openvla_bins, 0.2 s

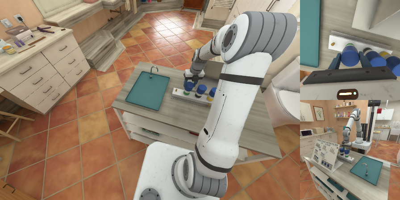R 275 -104 776, 0 59 81, 100 -1 1, 56. Camera 1551, 0 -58 -81

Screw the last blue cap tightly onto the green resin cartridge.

128 128 128 128 128 128 153
